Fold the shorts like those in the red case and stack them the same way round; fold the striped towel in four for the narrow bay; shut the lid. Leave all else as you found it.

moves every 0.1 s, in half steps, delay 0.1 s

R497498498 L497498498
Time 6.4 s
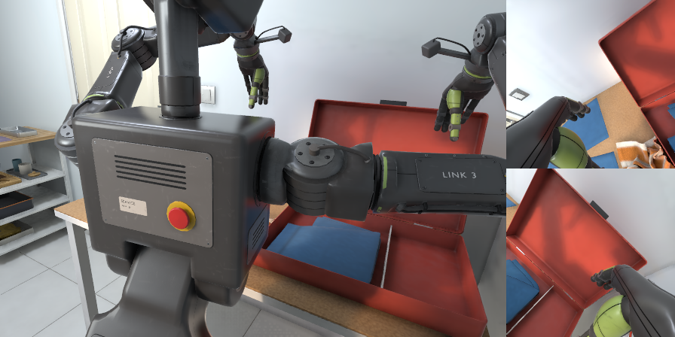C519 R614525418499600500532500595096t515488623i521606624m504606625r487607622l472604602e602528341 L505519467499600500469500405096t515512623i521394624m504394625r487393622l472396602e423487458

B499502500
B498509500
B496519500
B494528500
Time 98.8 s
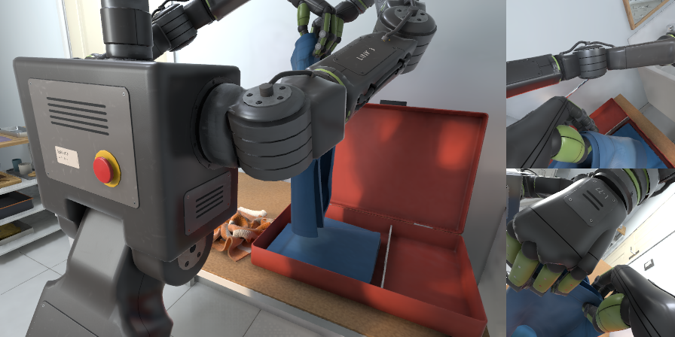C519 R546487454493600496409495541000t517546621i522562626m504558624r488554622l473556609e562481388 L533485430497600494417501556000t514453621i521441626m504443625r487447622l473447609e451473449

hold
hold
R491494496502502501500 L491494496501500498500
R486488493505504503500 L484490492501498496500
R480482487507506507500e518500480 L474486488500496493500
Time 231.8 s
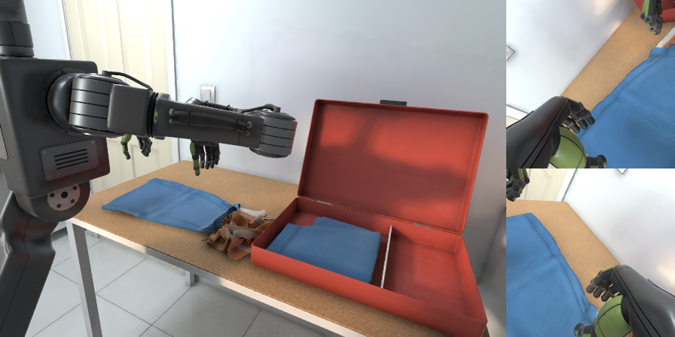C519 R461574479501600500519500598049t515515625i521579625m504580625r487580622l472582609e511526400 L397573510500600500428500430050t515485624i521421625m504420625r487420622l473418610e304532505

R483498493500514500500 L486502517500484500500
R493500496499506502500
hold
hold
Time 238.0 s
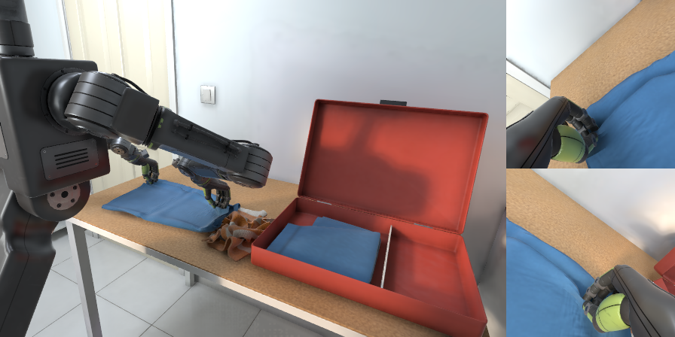C519 R473614490504600504565495576000t518548620i521559626m504554624r487552622l473554609e501548411 L396614544502600505452505412000t517451620i523441626m504445624r487448622l473447609e311548502

R506476509 L505474508t502483491r500501500
R507478512 L505476510
R507480514 L507480512i500519492l500501500
R506482516 L505482510
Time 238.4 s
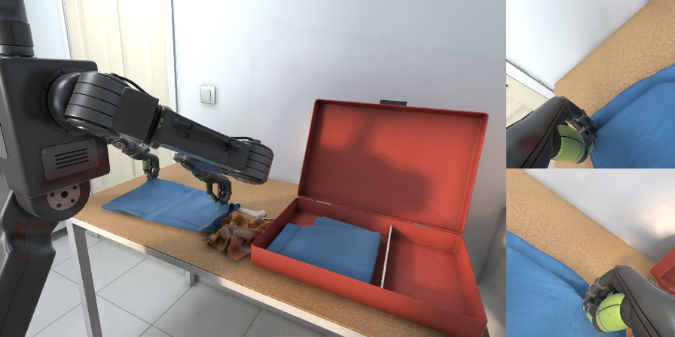C519 R474610492504600504565495576000t518548620i521559626m504554624r487552622l473553609e501546412 L397610546502600505452505412000t516452620i520441626m504445624r487449622l473447609e311546503

R504486512 L505484508m501507497
R503490507 L502490504i497518493
R502494501
hold
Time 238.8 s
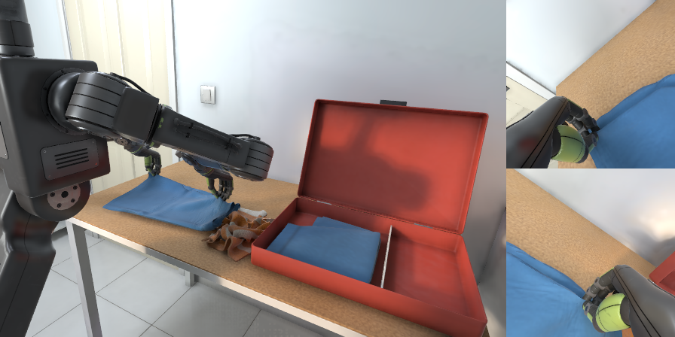C519 R475607495504600504565495576000t518548620i521559626m504554624r487552622l473553609e501545413 L398607548502600505452505413000t517452621i524442626m504445624r487449622l473448609e312545504

Lt501482491
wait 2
R502494504 L501494503
R505490508 L503490509i496518492r500501500
R508486517e500488514 L506486516m500507497
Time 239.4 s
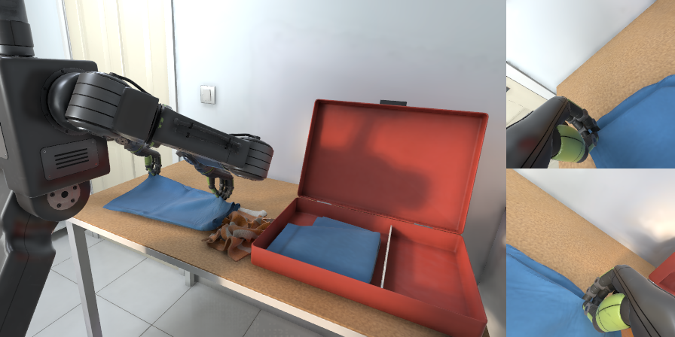C519 R475606496504600504565495576000t518548620i522559626m504554624r487552622l473553609e501545414 L398606549502600505452505413000t517452621i524442626m504445624r487449622l473448609e312545504

R511486524e498486518 L510484521
R511488527 L511486524i499519492
R510492528 L512490525
R513496528 L512498525
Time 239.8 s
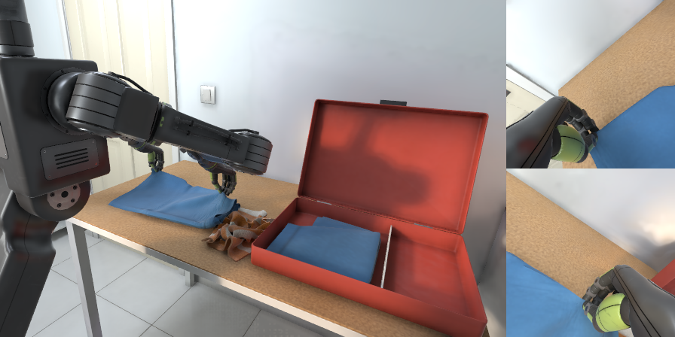C519 R477604502503600504565495576000t518548620i522559626m504554624r487552622l473553609e501542417 L400604554502600504452505412000t517452621i523442626m504446625r487450622l473448609e315544505

R513500528 L510502525l500501500
R510508525 L509510523
R509516523 L509514520501498498500
R507522519 L509520515
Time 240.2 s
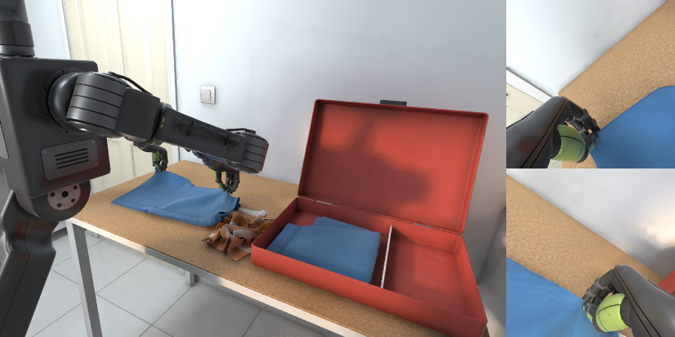C519 R480605508503600503565495576000t518548620i522559626m504554624r487552622l473553609e499543420 L403606560502600505452505412000t517452621i524442626m504446624r487450622l473448609e319544506

R507524514 L506524513
R507520512 L503520509
R505514508 L503514507
hold
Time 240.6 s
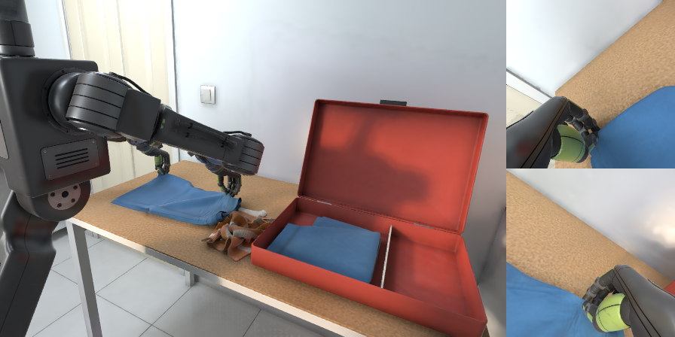C519 R482610511503600504565495576000t518548620i522559626m504554624r487552622l473553609e496545423 L404611563503600505453505412000t517452621i524442626m504446624r487450622l473448609e323546506

R501500498 L501500498
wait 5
R501498498
hold
hold
hold
R500502500 L498504499
R500508500 L500510500e508498503
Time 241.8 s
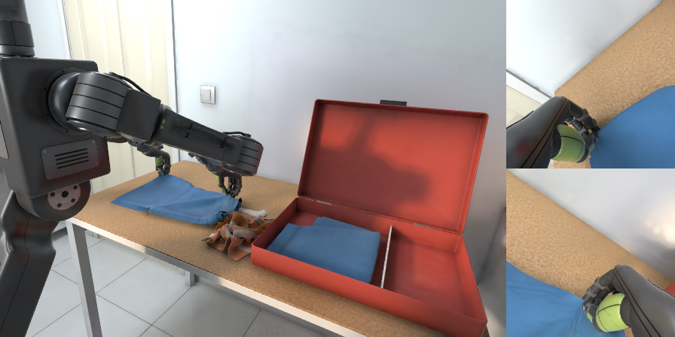C519 R482611512503600504565495576000t518548620i522559626m504554624r487552622l473553609e495546423 L404611563503600505453506412000t517452621i524442626m504446624r487450622l473448609e323547506

R498512499 L501514498
R500510500t501517492 L500510500i496518493
R502504501t500510496i499487496m500498499r500501500l500502500 L500506500t500489495i496514495m500504498r500498500l500497500
R503500502t498495501i499497498m500504500r500507500l499508500 L502500504t499504501i497504498m500497500r500493500l500494500
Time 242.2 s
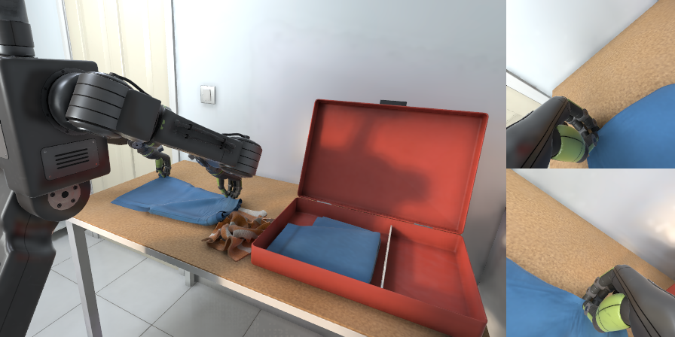C519 R482614512503600504565495576000t518548620i522559626m504554624r487552622l473553609e495547423 L404614563503600505453506412000t517452621i524442626m504446624r487450622l473448609e324547506

R505498503t497484504i499503500m500509501r501507499l500510500 L504498505t498516503i498496499m500492501r500487501l500490500
R507498504t497483504r500507499l501506500 L504496505i499497499r500491500l499491500
R506496506t498481503i500508500m500510501r500508500l500507500e499492509 L504496505t499520502i499490499m500490500r501493499l500492500
R504496505t500491501m500505501r500508500l500507500 L504498505t500510501i500493500m500494500r500494499l500492500
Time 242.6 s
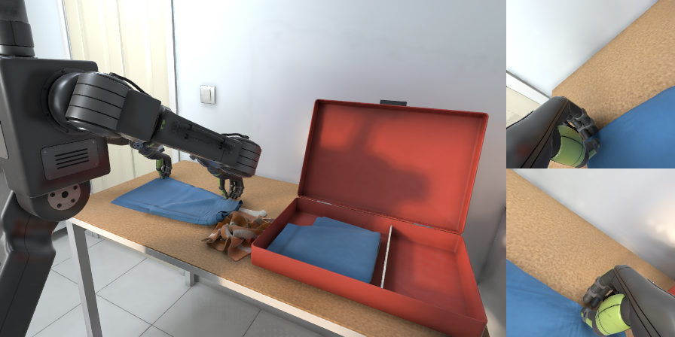C519 R483614513504600504565495576010t515536624i521561625m504561625r488559621l473562609e494547424 L405614565503600505453506412009t515464623i521440625m504440625r487439622l473439609e326547506

Ri500504500m500503500 Lt500505500
hold
Lt500499500
hold
hold
